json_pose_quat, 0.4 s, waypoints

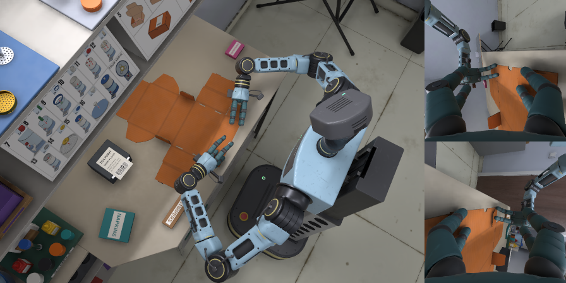R 360 -65 63, -32 87 -38, -14 35 93, 90, tips 19 -54 131, 19 53 131, -19 53 131, -19 -54 131. L 355 63 65, -21 -91 -35, 8 34 -94, 86, tips 19 50 132, 19 -53 131, -19 -53 131, -19 47 132. Base. Camera 225 529 1491, 12 -31 -94, -88 -48 5
{"right": {"position": [0.360, -0.065, 0.063], "rotation": [0.097, 0.151, -0.816, -0.549], "gripper": 0.090, "thumb": [0.019, -0.054, 0.131], "index": [0.019, 0.053, 0.131], "middle": [-0.019, 0.053, 0.131], "ring": [-0.019, -0.054, 0.131]}, "left": {"position": [0.355, 0.063, 0.065], "rotation": [0.064, -0.096, -0.815, 0.568], "gripper": 0.086, "thumb": [0.019, 0.050, 0.132], "index": [0.019, -0.053, 0.131], "middle": [-0.019, -0.053, 0.131], "ring": [-0.019, 0.047, 0.132]}, "base": [0.000, 0.000, 0.000]}

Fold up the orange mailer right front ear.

{"right": {"position": [0.364, -0.129, 0.070], "rotation": [0.104, 0.143, -0.796, -0.579], "gripper": 0.086, "thumb": [0.019, -0.052, 0.131], "index": [0.019, 0.044, 0.132], "middle": [-0.019, 0.044, 0.132], "ring": [-0.019, -0.048, 0.132]}, "left": {"position": [0.355, 0.062, 0.062], "rotation": [0.067, -0.096, -0.814, 0.569], "gripper": 0.096, "thumb": [0.018, 0.060, 0.129], "ring": [-0.019, 0.064, 0.128]}}
